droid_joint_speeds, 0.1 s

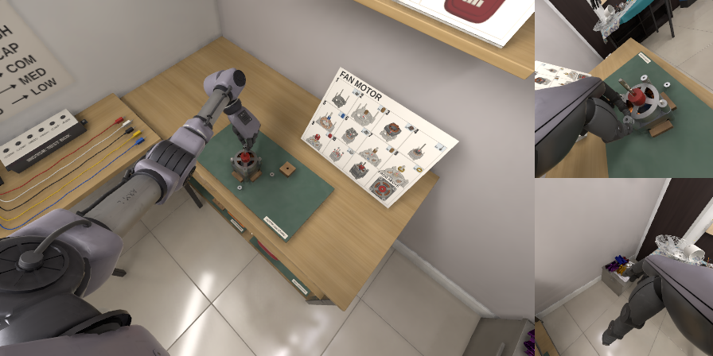R joints -3 7 135 -21 -100 67, 402 -362 246, 31 13 -94, 38 -92 0, 96, tips 15 -12 123, 26 105 124, 5 106 125, -16 106 122, -40 102 103. L joints 40 29 48 58 -102 -102, 521 443 103, 0 0 -100, -4 100 0, 3, tips 14 -34 124, 21 -59 125, 5 -45 63, -12 -42 56, -28 -40 51. Torso joints 480. Base. Head 43 63. Camera 206 43 833, 33 31 -89, 68 -73 0

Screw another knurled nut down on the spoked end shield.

[-0.01, 0.00, 0.01, 0.00, 0.00, 0.00, 0.00, 0.000, 0.000, 0.000, 0.000, 0.000, 0.000, 0.000, 0.000, 0.000, 0.000, 0.000, 0.000, 0.000, 0.000, 0.000, -0.19, 0.07, 0.27, 0.17, 0.17, 0.39, 0.99, -0.002, 0.019, -0.006, 0.000, 0.000, 0.000, 0.000, 0.000, 0.000, 0.000, 0.000, 0.000, 0.000, 0.000, 0.000, 0.000, 0.000, 0.000, 0.00, 0.00, 0.00]
